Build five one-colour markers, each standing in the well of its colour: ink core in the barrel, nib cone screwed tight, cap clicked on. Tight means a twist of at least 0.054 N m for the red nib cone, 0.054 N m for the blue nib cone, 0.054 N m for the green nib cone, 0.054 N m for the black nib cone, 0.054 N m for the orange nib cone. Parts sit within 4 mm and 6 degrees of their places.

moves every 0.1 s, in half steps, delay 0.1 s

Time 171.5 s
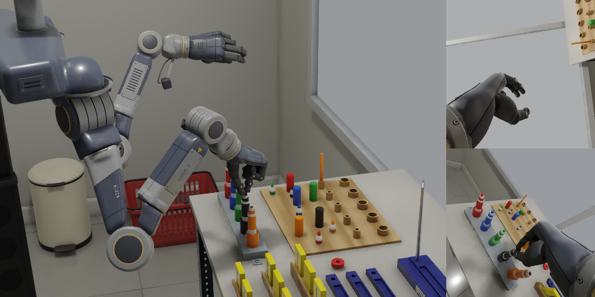C524 R510697626502600504576496565000t516537624i517554626m507545563r490543556l478542551e449699569 L507648725569541559428533561033t515478624i524429625m506429625r490460566l479461559e426692674

hold
hold
Rt501506499i501494498
R498498500500502500500t499500500i500499500
Rt500499500i500502500
R498496502500502500500t500497500i499503500
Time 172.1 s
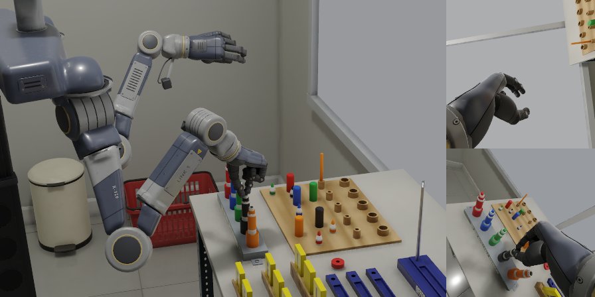C524 R510697626502600504576496565000t516536625i517555626m507545563r490543556l478542551e448700569 L507648725569541559428533561033t515478624i524429625m506429625r490460566l479461559e426692674

R504480508500504500500t501497499i500504499e528482487
R515466522500504500500t500493500i499509500m500500502r500499502l500499501
R535470545498506500500t500493500i499510500m500499505r500500504l501497503
R556482568498508500500t499495500i499507500m500499503r500499504l501498505
R566492578500508500500m500499506r501497504
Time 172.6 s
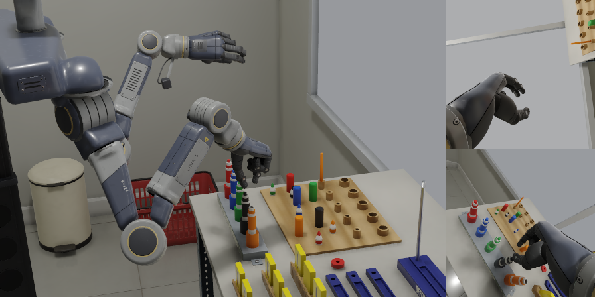C524 R514692631502600503578497562010t516529625i516564626m507544565r490542558l478540552e459694568 L507648725569541559428533561033t515478624i524429625m506429625r490460566l479461559e426692674

R566498580500508500500m499500505r500498504l500500502e575462540
R566502580500510500500m499500505r500499505l500500502e569462546
R566506580500510500500e562464554
R566508580500510498500m500500502l501500502e556466560
R568510580498510498500m500500502e550466565
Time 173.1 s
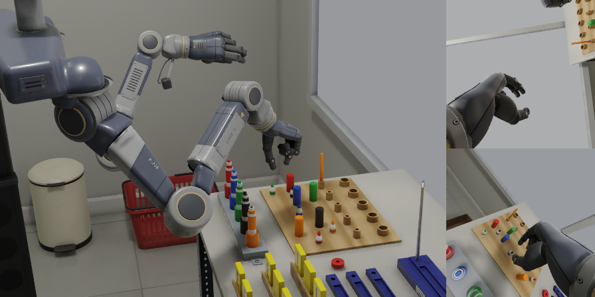C524 R534692653500600502583499555014t515527624i515567626m506543572r490540565l478539557e480683580 L507648725569541559428533561033t515478624i524429625m506429625r490460566l479461559e426692674

R568510580498510500500l500500502e544464569
R566510580500508500500e538462573
R566512578500508498500l500500501e532462577
R564514574500510498500e526460579
R554516562500508498500
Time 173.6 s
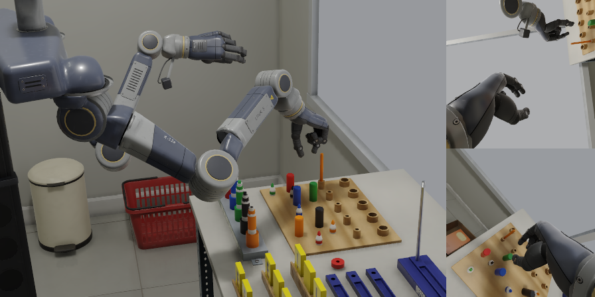C524 R553695675499600500588500548014t515527624i515567626m506543574r490540566l478539559e492672600 L507648725569541559428533561033t515478624i524429625m506429625r490460566l479461559e426692674

R539520545500506498500
R521528521
R506534504
R498526498
R496512498
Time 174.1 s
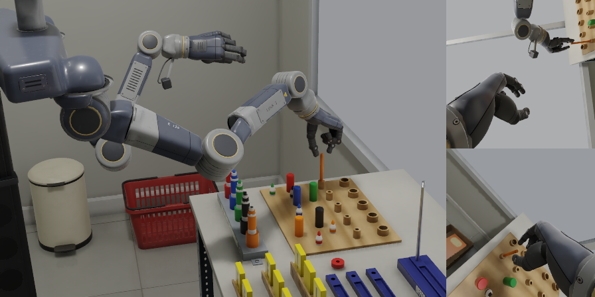C524 R563701686500600500590500544014t515527624i515567626m506543574r490540566l478539559e494668612 L507648725569541559428533561033t515478624i524429625m506429625r490460566l479461559e426692674

R498502498
hold
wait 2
R496498500t500505500i500495500
R494496500
Rt500505500i500494500
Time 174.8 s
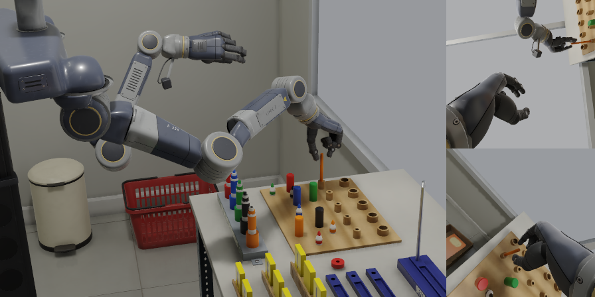C524 R563703685500600500590500544012t515528624i516566626m506543574r490540566l478539559e494669611 L507648725569541559428533561033t515478624i524429625m506429625r490460566l479461559e426691674

Rt500504500i500494500
Rt500504500i501494500
Rt500504500i501494500
Rt500504500i501494500
Rt500504500i501494499
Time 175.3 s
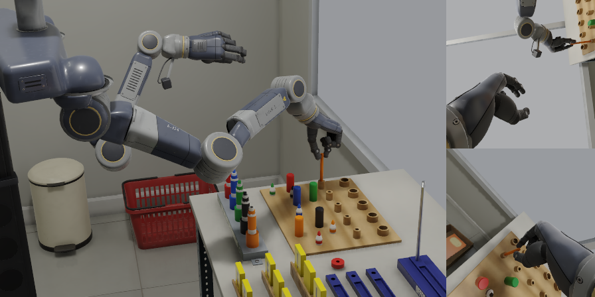C524 R562703685500600500590500544000t515535624i516557626m506543574r490540566l478539559e494669611 L507648725569541559428533561033t515478624i524429625m506429625r490460566l479461559e426691674

Rt500503499
Rt501508497i501492497m500500498r500500498l501500499
Rt501512495i501489495m500500497r500500497l501500497
Rm500500497
Rt501512496i502488496m500500497r500500497l501500497
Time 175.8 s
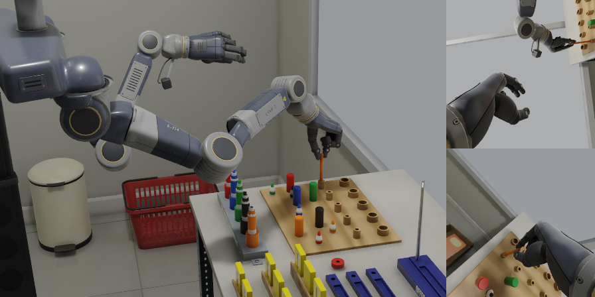C524 R562703685500600500590500544000t515536624i516554626m506543573r490540564l479539558e494669611 L507648725569541559428533561033t515478624i524429625m506429625r490460566l479461559e426692674

Rm500500497r500500497
R498494500m500500497l500500498
R498474500m500500497r500500497l500500498
R496454496
R485448478502498502500m500500497r500501497l500501498
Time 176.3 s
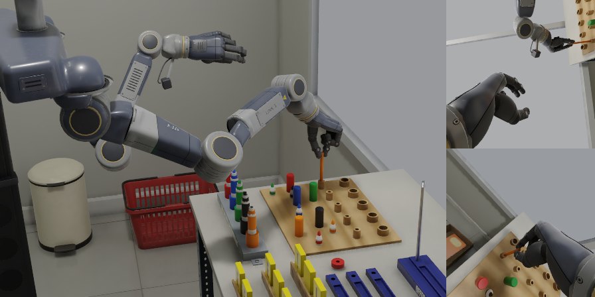C524 R563701685500600500590500544000t515536624i517554626m506544568r490540560l479539554e494668611 L507648725569541559428533561033t515478624i524429625m506429625r490460566l479461559e426692674

R475452457506496504500
R466458431510494506500t503512496m500500497e494516432
R457464413512492508500m500501498r500501499l500501499e486524418
R453468407514492510500e476530421
R453472407514490510500e468532427
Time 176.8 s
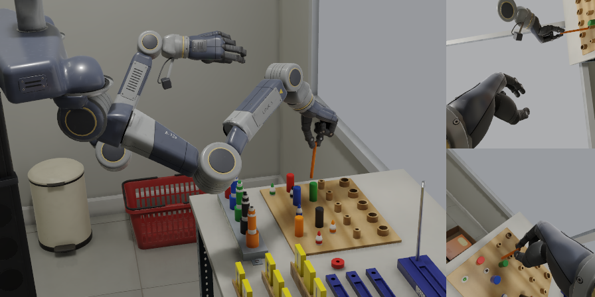C524 R555689671497600507588500548000t515536624i517554626m506544564r490541557l478540552e493671597 L507648725569541559428533561033t515478624i524429625m506429625r490460566l479461559e426692674

R453476405514490510500m500501499r499501499l500501499e464530433
R451478405514492512500e462528439
R451478407514492512500e460526445
R453480405514490512500e460522449
R453480405512490512500
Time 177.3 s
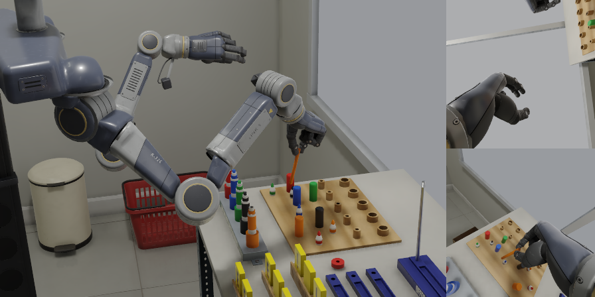C524 R542682646487597521584500554000t515536624i517554626m506545563r490542556l478542551e482680578 L507648725569541559428533561033t515478624i524429625m506429625r490460566l479461559e426692674

R453480405512490512500
R453482405514492512500
R451484405514492512500
R451484405512490512500e461498453
R455488409512490512500e456482437
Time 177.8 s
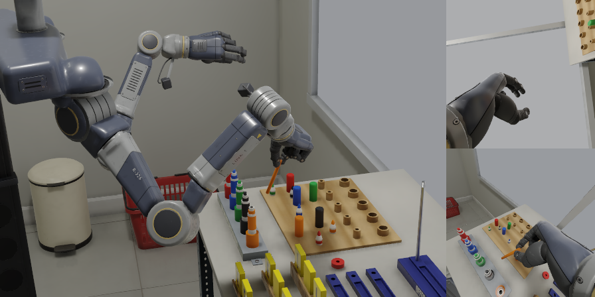C524 R529677620476592532579500561000t515536624i517554626m506545563r490542556l478542551e470685567 L507648725569541559428533561033t515478624i524429625m506429625r490460566l479461559e426692674

R464494427510492510500e458480443
R472500449506496508500e469486461
R483502474502498504500e481490475
R494500492500498502500e492490484
Re498492494
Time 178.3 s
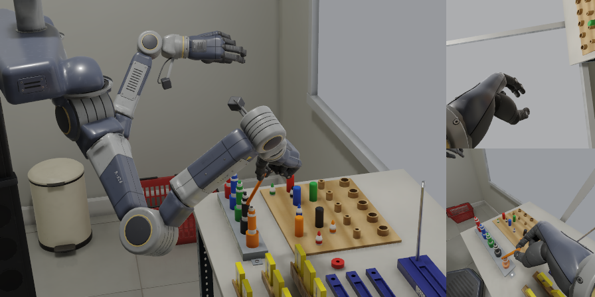C524 R520676602467587537576500566000t515536624i517554626m506545563r490542556l478542551e460681555 L507648725569541559428533561033t515478624i524429625m506429625r490460566l479461559e426692674

hold
hold
hold
hold
R496500500504504498500
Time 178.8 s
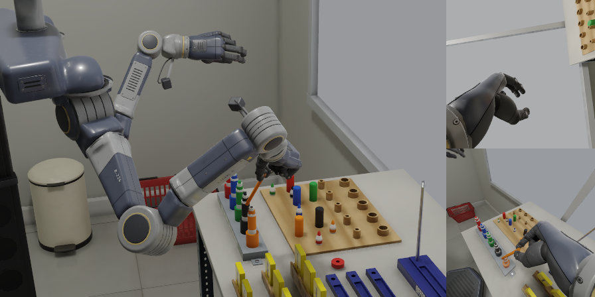C524 R520676602467587537575501566000t515536624i517554626m506545563r490542556l478542551e460680554 L507648725569541559428533561033t515478624i524429625m506429625r490460566l479461559e426691674

R496500498508508496500
R496500498510508496500
R496500500508506496500
R498502500504504498500t504512497r500501500
R500504496
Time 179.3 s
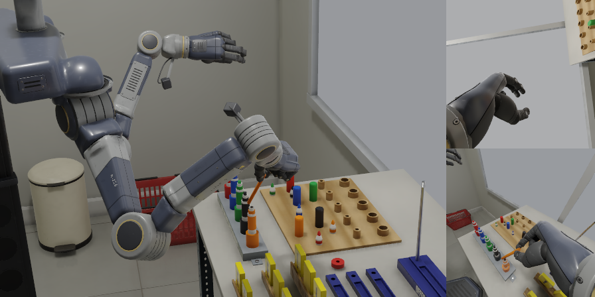C524 R520676602472585545579494561000t515536624i517554626m506545563r490542556l478542551e457684555 L507648725569541559428533561033t515478624i524429625m506429625r490460566l479461559e426691674

R502506494
R502506494
R502504496500500498500
R502502496498500498500
R496498500496500496500t501512496i502488495
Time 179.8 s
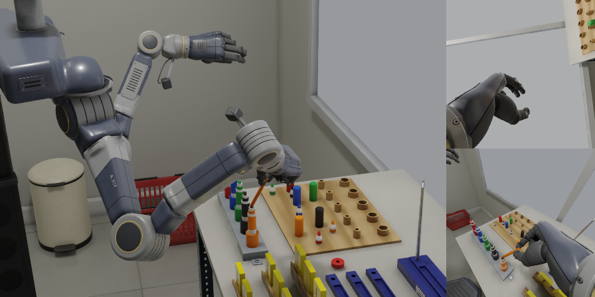C524 R521678601472585545579494561000t517536624i517554626m506545563r490543556l478542551e456685555 L507648725569541559428533561033t515478624i524429625m506429625r490460566l479461559e426691674

R490496508492500492500
R488494510490500490500
R488492510492500490500
R490494510492500492500
R490494510492498492500
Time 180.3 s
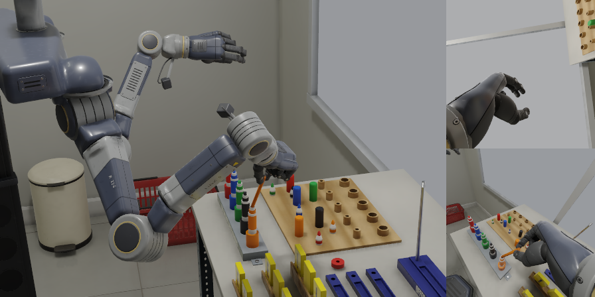C524 R520677602479590538579492561000t516537624i517554626m506545563r490543556l478542551e455685555 L507648725569541559428533561033t515478624i524429625m506429625r490460566l479461559e426691674

R488494510490498492500
R488496512490500490500
R488496512492500490500
R488496510492500492500
R488496510490500492500e498496492
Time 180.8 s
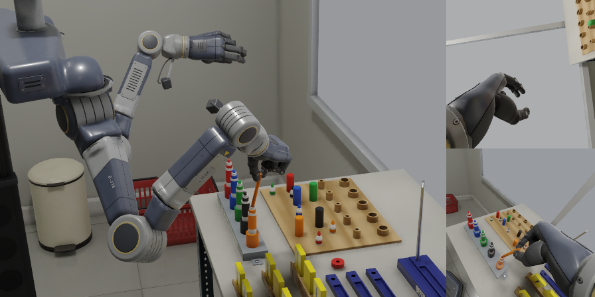C524 R518677605486594530578492563000t516537624i517554626m506545563r490543556l478542551e455685555 L507648725569541559428533561033t515478624i524429625m506429625r490460566l479461559e426691674

R488496510490498492500
R488496510492498492500
R488498510492500490500
R488500510492500490500
R492498508494500494500
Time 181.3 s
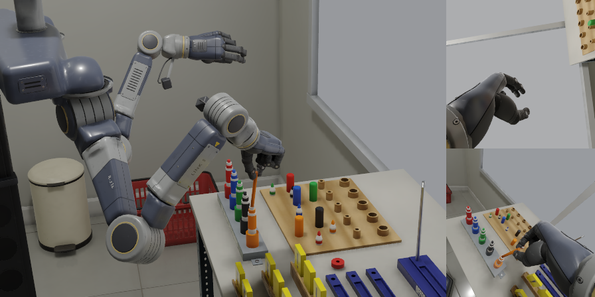C524 R516676607493598521576491564000t516537624i517554626m506545563r490543556l478542551e454685554 L507648725569541559428533561033t515478624i524429625m506429625r490460566l479461559e426692674

hold
hold
R486504512488498488500
R477510523477498481500
R481526519484500486500
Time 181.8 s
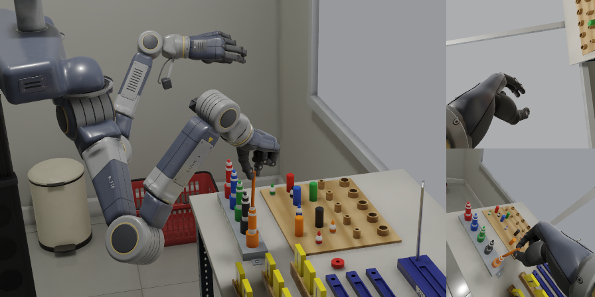C524 R514677609500599513575491565000t516537624i517554626m506545563r490543556l478542551e453685554 L507648725569541559428533561033t515478624i524429625m506429625r490460566l479461559e426692674

R490544508
R498558502
R498566500e453540527
R496562500
R496548502
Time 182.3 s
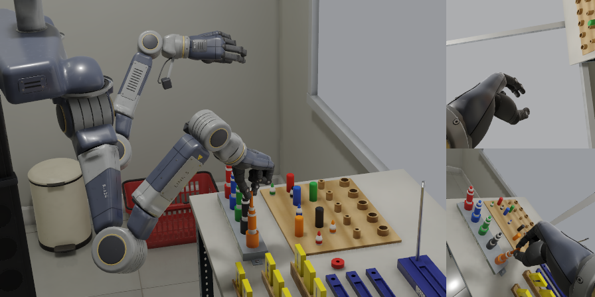C524 R513692610504600508575492565000t516537624i517554626m506545563r490543556l478542551e444694560 L507648725569541559428533561033t515478624i524429625m506429625r490460566l479461559e426691674

R498526502
hold
hold
hold
Rt501508498i501491497
R496498500498502498500t500503499i500497499
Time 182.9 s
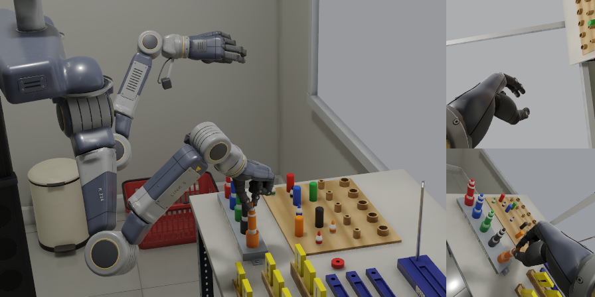C524 R513697610504600508575492565000t516537624i517554626m506545563r490543556l478542551e440698564 L507648725569541559428533561033t515478624i524429625m506429625r490460566l479461559e426692674

Rt500499500i500501500
R498496502500502500500t500498500i500502500
R498480502t500497500i500503500
R498468500t501496500i500504500
R496476500t500494500i499508500m500498504r500498503l501498504
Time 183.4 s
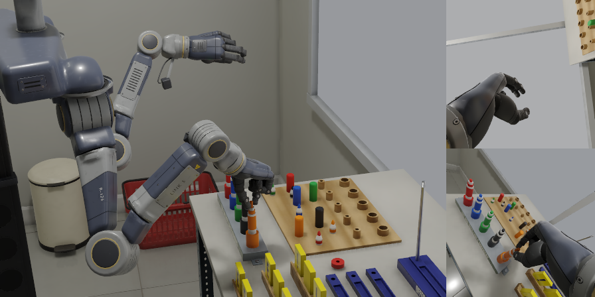C524 R513695610504600508576492564002t516534625i516557626m506545563r490543556l478542551e441698563 L507648725569541559428533561033t515478624i524429625m506429625r490460566l479461559e426692674

Rt500496500m500499504r500497504l500499503
Rt499498500m500500505r500498507l501498506
Rm500500503l500499503
Rm500498505r500500504l500500503
Rl500500502
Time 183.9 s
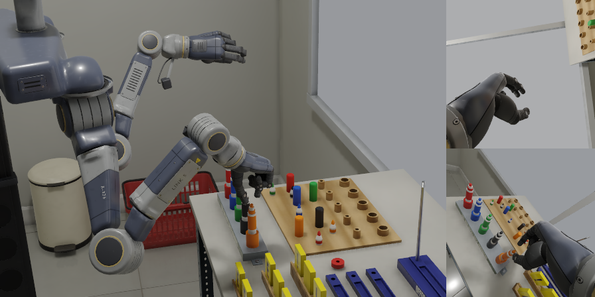C524 R513693610504600508576492564011t515529625i516565626m506544568r490540563l478539556e443696562 L507648725569541559428533561033t515478624i524429625m506429625r490460566l479461559e426692674

Rm500499504r500500502
Rm500501503
Rt500496501i500506501m500501506
Rt499483502i501519502m499505521
Rt500470501i504530501m498525543l501500501
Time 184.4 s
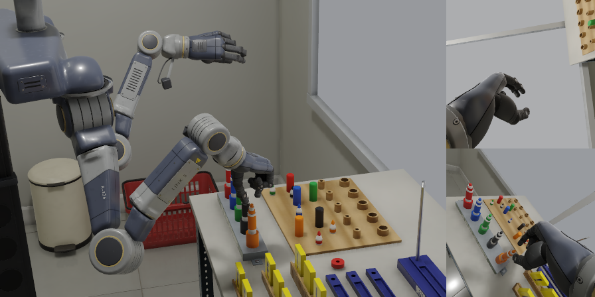C524 R513693610504600508576492564012t515528625i516566626m506543575r490540566l478539558e443696562 L507648725569541559428533561033t515478624i524429625m506429625r490460566l479461559e426692674

Rt500466498i504531498m499549545
Rt501475496i506521496m501556527
Ri505511497m502535507
Rm501518500
hold
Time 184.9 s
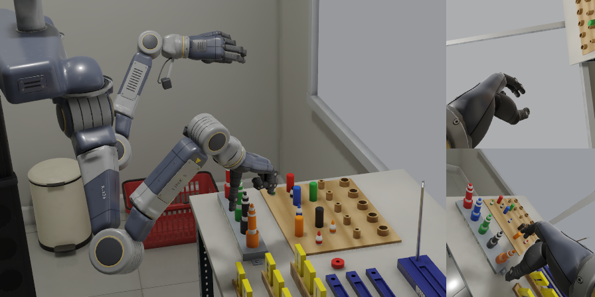C524 R513693610504600508576492564096t515489623i522605625m506599626r490540566l479539559e443696562 L507648725569541559428533561033t515478624i524429625m506429625r490460566l479461559e426692674

Rm500504500
hold
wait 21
R500498502
R504498502 B497501500
R510498504 B494501500
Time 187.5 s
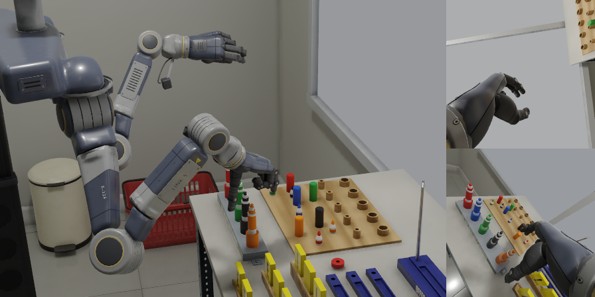C524 R513693610504600508576492564096t516488623i524606624m506606626r490540566l479539559e443696562 L507648725569541559428533561033t515478624i524429625m506429625r490460566l479461559e426692674

R514498504 B491502500
R516498504 B489503500
R520498505 B487503500
R522496507 B487503500
R524498507 B488503500
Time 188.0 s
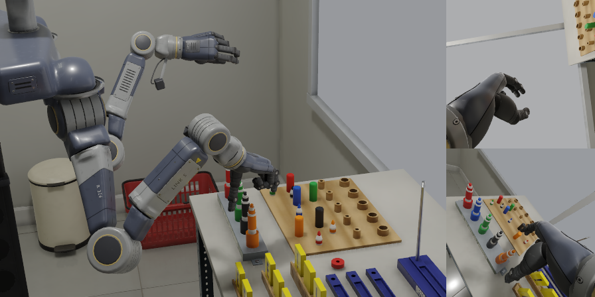C524 R513693610504600508576492564096t516488623i524606624m506606626r490540566l479539559e442694560 L502648724569541559428533561033t515478624i524429625m506429625r490460566l479461559e421692673

R522500505 B489503500
R518500505 B490502500
R512498504 B492502500
R504498502 B496501500
R500498502
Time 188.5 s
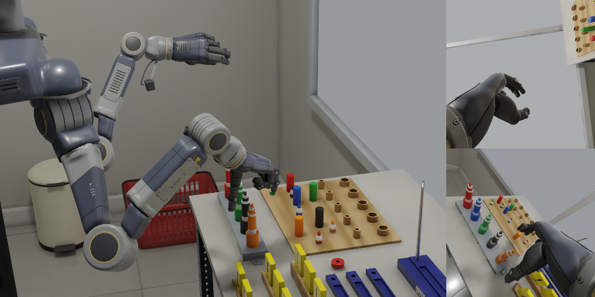C524 R513693610504600508576492564096t516488623i524606624m506606626r490540566l479539559e440692558 L496648722569541559428533561033t515478624i524429625m506429625r490460566l479461559e415692671

hold
L500500502
hold
hold
hold
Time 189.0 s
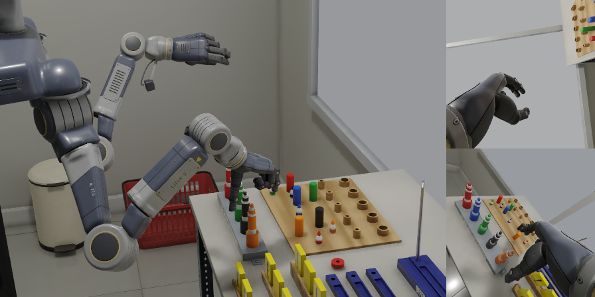C524 R513693610504600508576492564096t516488623i524606624m506606626r490540566l479539559e441692558 L496648723569541559428533561033t515478624i524429625m506429625r490460566l479461559e415691671

hold
hold
hold
hold
hold
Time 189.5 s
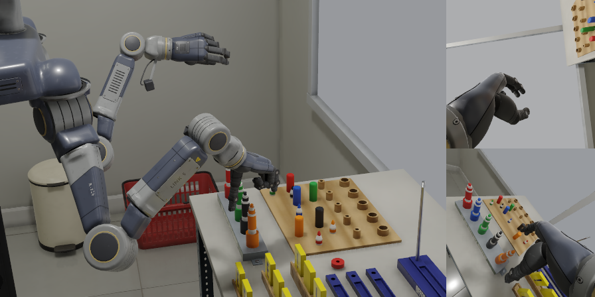C524 R513692610504600508576492564096t516488623i524606624m506606626r490540566l479539559e440692558 L496648722569541559428533561033t515478624i524429625m506429625r490460566l479461559e415691671

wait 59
R500498502500498500500t500503501i500497501m500499500 L494502498
R516500504498490500500t499514501i500488501m500491499 L486516484506508498500
R536504505498480500500t500516501i500486501m500488500 L477536469512518494500
R560520508496468500500t500513500i500488500m500488500 L469552457516524494500
R578538512494458502500t500511500i500489500m500488500 L464560447520526491500
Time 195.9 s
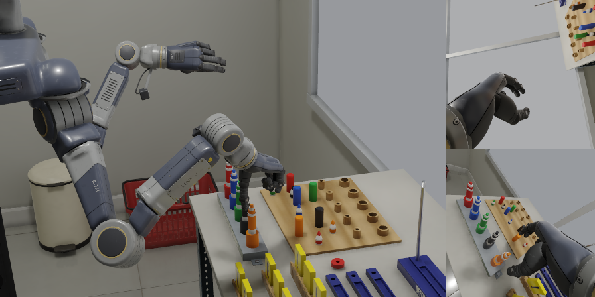C524 R519694611503600507568493573078t515502624i523593626m506596625r490540566l479539559e444689558 L493653717576536555435531569033t515478624i524429625m506429625r490460566l479461559e408697673

R584546512494454502500t500514500i500488500m500488500 L462564445520528491500
R586548511496454498500t500514500i500489500m500488500 L462566445520530491500
R580550510496456498500t500511500i500489500m500488500 L464562447520528491500
R574548510494458498500t500502500i500495500m500489500 L466558449518528493500
R560544508496466498500t500502500i500495500m500495500 L466560449520528493500
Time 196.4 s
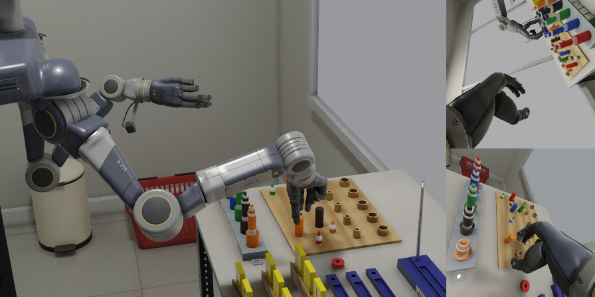C524 R543707613499600502532498595042t515520624i524575626m506577625r490540566l479539559e465677564 L484670701590520538459520589033t515478624i524429625m506429625r490460566l479461559e374712691

R544540507496476498500t500499500i500498500m501500500 L464564445520528491500
R524528503498486498500t500505499i500496499m500499499r500500499l500500499 L464570441520530491500e422480580
R508510500t500499500i500499500m500499500r500500501l500500501 L468574439520530491500e444476578
R500500500500498498500t500504500i500498500m500497500r500500499l501500500 L482578438518524493500
R498498500t500499500i500501500m500501500r500500501l500500501 L496584438514518496500
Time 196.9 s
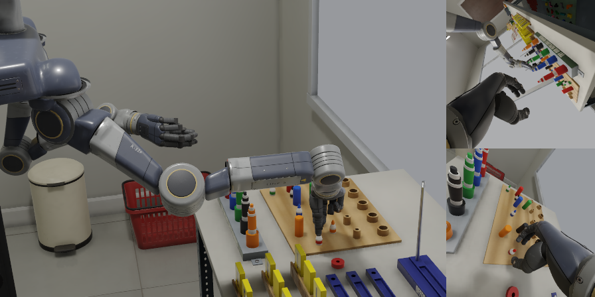C524 R552715614499600500516500599037t515521624i523572625m506573625r490540566l479539559e476669575 L476689684599508514485505599033t515478624i524429625m506429625r490460566l479461559e351708713

Rt500501500m500499500 L518584441508512496500
Rt500499500 L537580449
Rm500499500 L547560463
L547534481
L532514493
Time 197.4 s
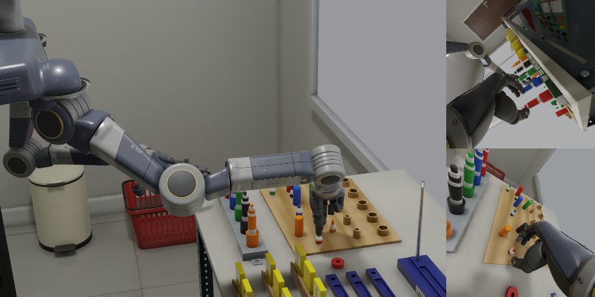C524 R552715614500600500515500599036t515521624i523572625m506572625r490540567l478539560e476669575 L484709670600505508492500600033t515478624i524429625m506429625r490460566l479461559e356710712

L510504500
hold
hold
R496510502t500501500i500499500m500499500 L512500504
R498524500t500510500i500491500m500490500 L528500503500502500500
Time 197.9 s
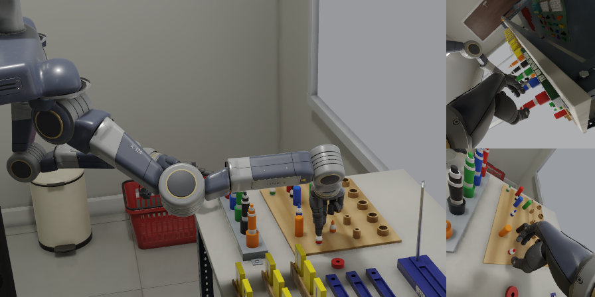C524 R552715614500600500515500599036t515521624i523572625m506572625r490540567l478539560e476669575 L488710670600505508492500600033t515478624i524429625m506429625r490460566l479461559e360711707

R498532500t500512500i500489500m500488500 L534502503
R496532502t500511500i500489500m500488500 L536502503
R496526502498500498500t500501500i500499500m500499500r500500499 L532500503
R496516500t500506498i500497499m500497499r500500498l501500498 L526500503
R496506502t500502500i500498500m500499500r500500499l501500500 L512498504
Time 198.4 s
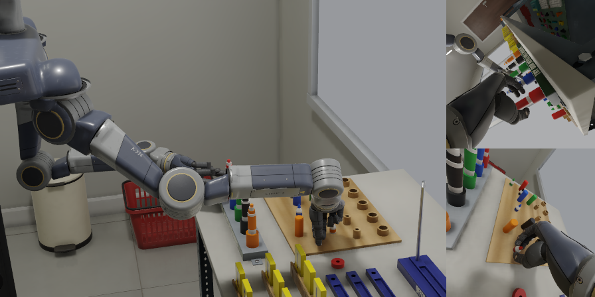C524 R552724614500600500515500599014t515532624i524562625m506561625r490540566l478539560e476672576 L498711670600505507493500600033t515478624i524429625m506429625r490460566l479461559e368712695

Rt500505499i500496500m500496499l500500499e504492498 L502498502
Rt501509497i499495499m500495498r500500497l500500498
Rt501514495i499494498m500493497
Rr500500497l501501497
Ri499492497m499493497r500500497
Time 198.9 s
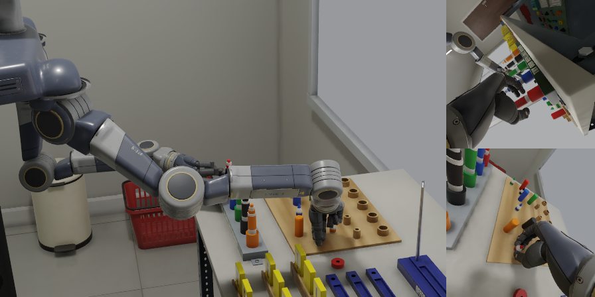C524 R552724614500600499515501599007t515536623i524559625m506558625r490540563l479539557e476671576 L499711671600505507493500600033t515478624i524429625m506429625r490460566l479461559e371712692

R496494500t501514495i498491497m499493497l501501498 Lt500497500i500504500m500504500
R494472504t502516495i498491497m499492497r500500497l500500498 Lt500496500i500505500m500505500
R490448510500498500500t502516494i498490496m500493497l500500498 Li500505500m500505500
R475434525500492500500t502516494r500501497l500500498 Lt500496500i500505500m501505500
R457430541500486500500l500501498 Li500505500m501505500
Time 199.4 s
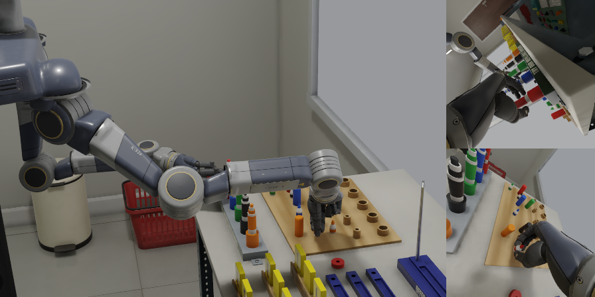C524 R550717616500600499514500599006t515537623i524559625m506556624r490540559l479540553e476671574 L499711671600505507493500600024t515474624i524435625m506434625r490460566l479461559e370712693

R446438556500482500500l500501498 Lt500497500i500505500m500505500
R440450564502480500500 Lt500497500i500505500m500505500
R438460568502478500500r500501499l500501499e500502504 Lt500496500i500506500m500505500
R436466570500478502500 Lt500501500i500501499m500501499
R436470570500478502500 Lt500493498i499504498m499503498r500500499l500500499
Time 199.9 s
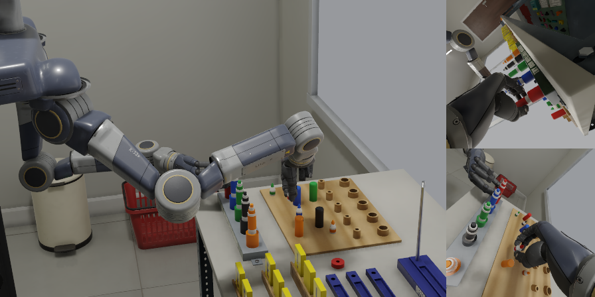C524 R535702632501600500495500600006t515537623i524559625m506556624r490542557l478542551e474672573 L499711670600505507493500600015t515471625i524441626m507441626r490460566l479461559e370712693

R434472572502476500500r499501499 Lt501485495i498507497m499506496r500500497l500500497
R434474572502476500500 Lt502480493i498510496m499509496l501500497
R432476570500476500500e513498524 Lt502482494r500500497
R432476570500476500500e515494526 Lr500500497l501499498
R434478572502476500500e515494534 Li498510497l500500498
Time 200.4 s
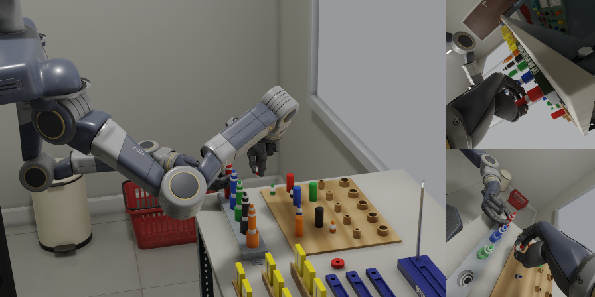C524 R517696652501600500472500596006t515537623i524559625m506556624r490542556l478542551e476673578 L499711671600505507493500600013t515469623i524441625m506441625r491460563l479461556e371712692

R434482572502478502500 Lr500500497l500500498
R436486568500478502500 Ll500500498
R451496551500482500500 Lr499500497l500499498
R467504535502490500500
R482506517502496500500
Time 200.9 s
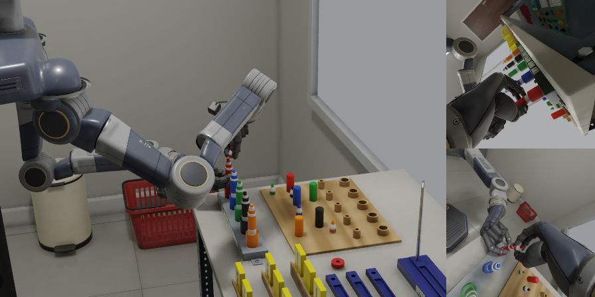C524 R502692669501600501454499589006t515537623i524559625m506556624r490542556l478542551e480672588 L499711671600505507493500600013t515469623i523441625m506441625r490460559l479460553e371712692

R492502504500498500500 Lt501483495m500509496r500499498l500499499
hold
R498498502
Lr500498499l500499499
hold
